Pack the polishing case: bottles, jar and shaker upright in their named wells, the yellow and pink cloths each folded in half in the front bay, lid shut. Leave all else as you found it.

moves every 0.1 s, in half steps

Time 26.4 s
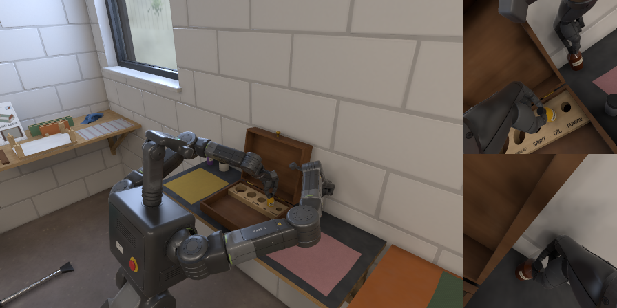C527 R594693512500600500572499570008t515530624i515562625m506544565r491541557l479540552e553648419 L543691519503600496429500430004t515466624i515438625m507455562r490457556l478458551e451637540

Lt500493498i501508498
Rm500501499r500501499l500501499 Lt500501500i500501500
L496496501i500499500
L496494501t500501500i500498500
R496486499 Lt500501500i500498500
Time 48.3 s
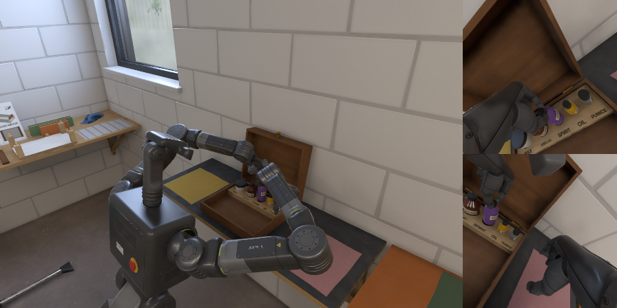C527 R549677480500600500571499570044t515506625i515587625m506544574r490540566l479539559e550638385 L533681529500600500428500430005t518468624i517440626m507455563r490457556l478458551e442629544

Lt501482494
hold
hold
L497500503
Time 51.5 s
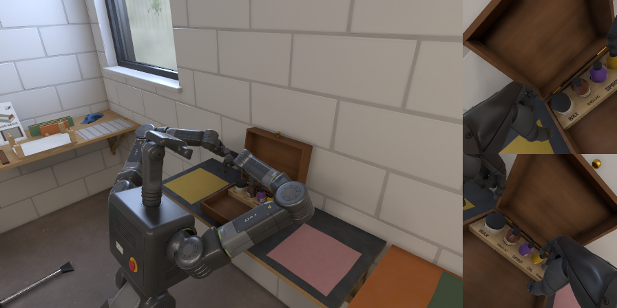C527 R526681515500600499564500577044t515506625i515587625m506544574r490540566l479539559e547630422 L497681559500600501420501440044t515494625i515413626m506456574r490459565l478461559e402635561

R438508592502492501500 L413504570499510502500
R438506592502492501500e459500596 L413502570499508502500
R437506590500492500500e454502592 L413502568500508500500
R443506581501492498500e453506583 L420502562500508500500
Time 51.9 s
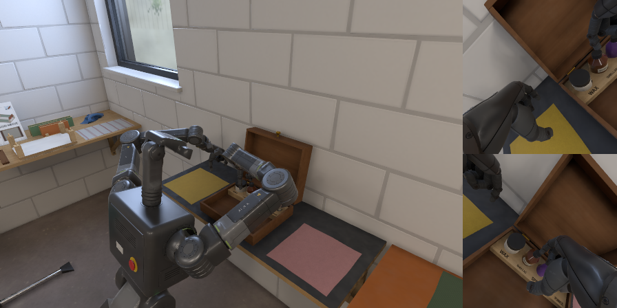C527 R515682532500600500560500580044t515506625i515587625m506544574r490540566l479539559e539630442 L482682572500600500417500445044t515494625i515413626m506456574r490459566l478461559e383642563

R456506563503494499500e463508561 L437502549500508500500
R472502541502496501500 L461500530
R489498517502498501500 L481498512
hold
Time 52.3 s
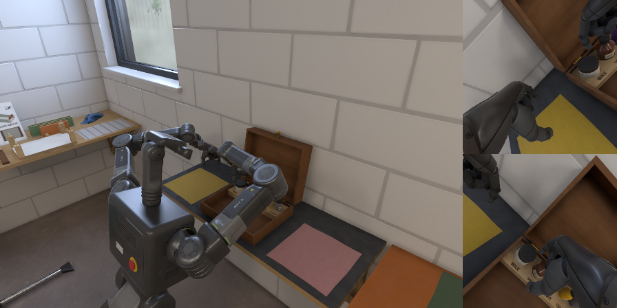C527 R508683542500600500557500582044t515506625i515587625m506544574r490540566l479539559e533631451 L473683580500600500415500448044t515494625i515413626m506456574r490459566l478461559e374646561

hold
hold
hold
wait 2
R502498494 L504496495
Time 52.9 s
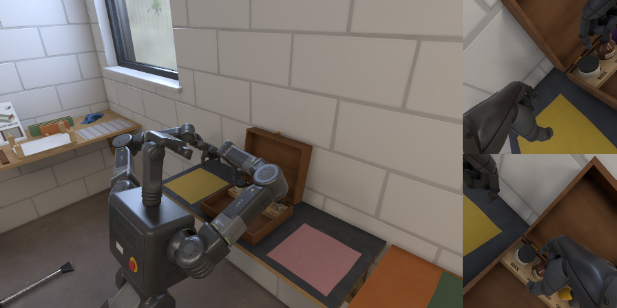C527 R509683542500600500557500582044t515506625i515587625m506544574r490540566l479539559e533631451 L473683580500600500415500448044t515494625i515413626m506456574r490459566l478461559e374646561

Le504492499
hold
hold
hold
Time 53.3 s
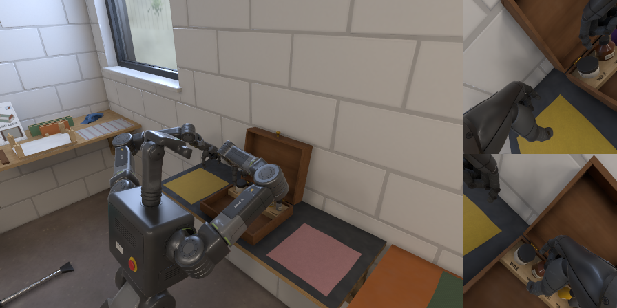C527 R509683542500600500557500582044t515506625i515587625m506544574r490540566l479539559e533631451 L473683580500600500415500448044t515494625i515413626m506456574r490459566l478461559e374645561

hold
B499503500
B496513500
B492526500
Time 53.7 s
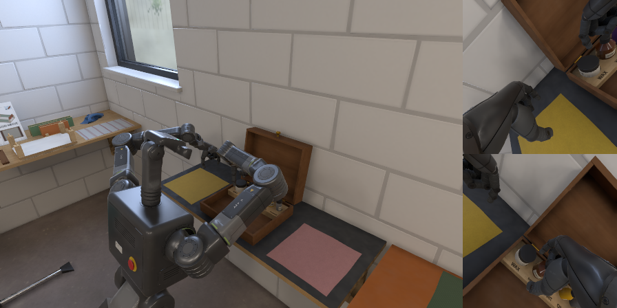C527 R507683543500600501557500582044t515506625i515587625m506544574r490540566l479539559e531631452 L471683581500600500415500448044t515494625i515413626m506456574r490459566l478461559e372645562

B488540500
B485549501
B483555501
B483556501
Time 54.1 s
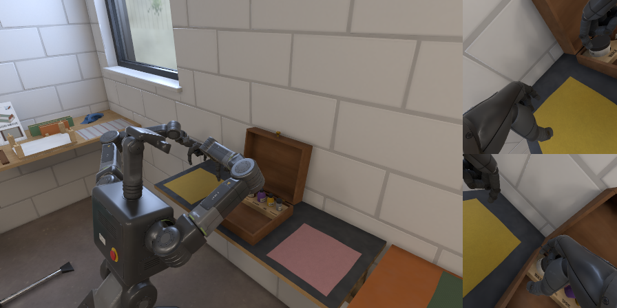C527 R487683554500600500557500582044t515506625i515587625m506544574r490540566l479539559e514631462 L451683592500600500415500447044t515494625i515413626m506456574r490459566l478461559e355645571

B484554500
B486547500
B489536500
B493522500
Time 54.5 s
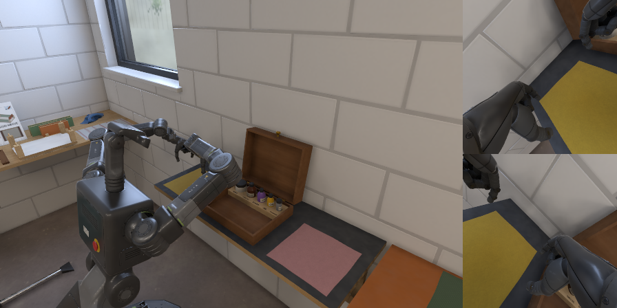C527 R471683563501600500557500582044t515506625i515587625m506544574r490540566l479539559e497631471 L436683601501600500415500447044t515494625i515413626m506456574r490459566l478461559e338645581

B497509500
hold
hold
hold
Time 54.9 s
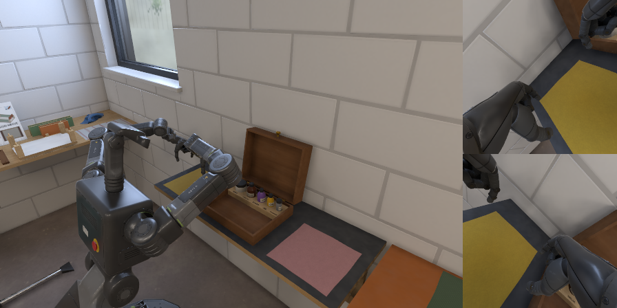C527 R471683563500600500557500582044t515506625i515587625m506544574r490540566l479539559e495631472 L435683601500600500415500448044t515494625i515413626m506456574r490459566l478461559e336645583

hold
hold
hold
hold
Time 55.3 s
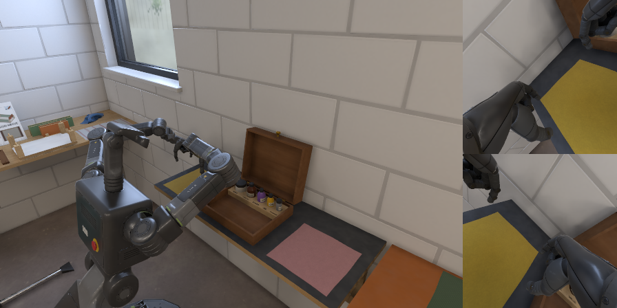C527 R470683564500600500557500582044t515506625i515587625m506544574r490540566l479539559e494631473 L434683601500600500415500447044t515494625i515413626m506456574r490459566l478461559e335645582

R501500496 L501500496
R499512497 L499512497
R496528499 L496528499
R496558499 L496556499
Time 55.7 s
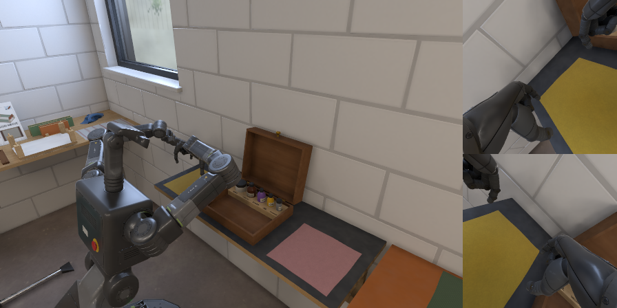C527 R470687564500600500557500582044t515506625i515587625m506544574r490540566l479539559e495632473 L434687601500600500415500447044t515494625i515413626m506456574r490459566l478461559e335646583

R496580499 L496578499
R497594497500498500500e506546517 L494594498
R498590499e505544515 L494592500
R499572497e502534513 L494572498
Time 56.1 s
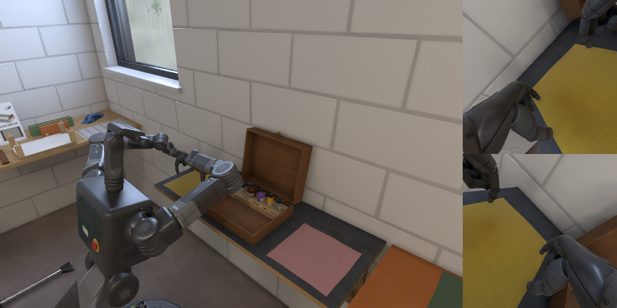C527 R469705564500600500556500583044t515506625i515587625m506544574r490540566l479539559e496640476 L433705602500600500415500447044t515494625i515413626m506456574r490459566l478461559e333653583

R497550497 L499548497
R499530496 L499530496
R499518497 L501518498
L501506498
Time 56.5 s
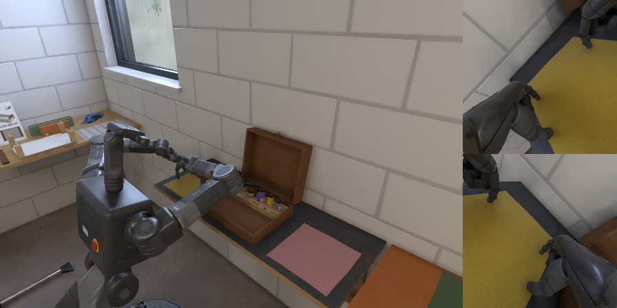C527 R469711564500600500556500583044t515506625i515587625m506544574r490540566l479539559e497644477 L433711602500600500415500448044t515494625i515413626m506456574r490459566l478461559e333655583

hold
Lt500492500i500506500m500500498r500500499
Lt501485499i501513499m500500497r500500497l501500497
Lt501482499i501516499m500500497
